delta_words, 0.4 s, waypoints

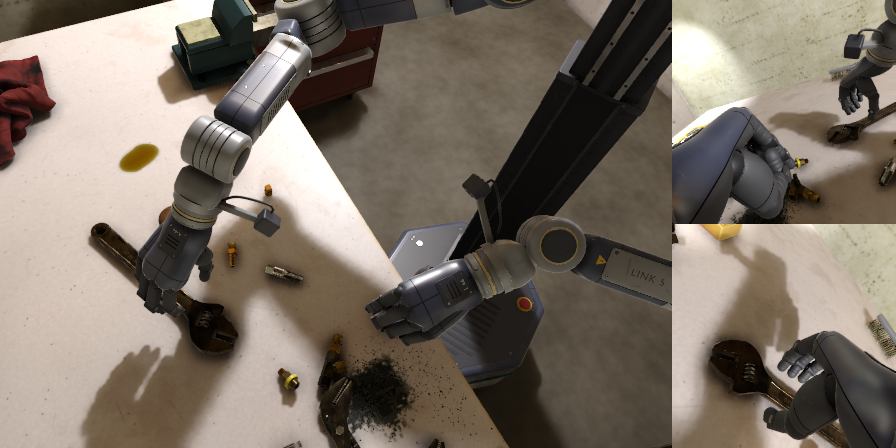R -158 718 304, 0 100 0, -57 0 -82, 47, tips 15 16 124, 21 77 125, 4 78 125, -12 77 122, -28 80 109. L 104 646 257, -57 82 4, 67 44 59, 0, tips 21 -44 80, 17 -47 124, 6 -44 75, -10 -40 66, -23 -39 59. Camera 773, 7 86 51, 100 -8 0

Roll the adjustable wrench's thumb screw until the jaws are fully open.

R left 22 down 7 away 6 cw 4 open 1t501500500i500500500m500500500r500500500l500500500 L right 0t500499501i500500500m500500500r500500500l500500500
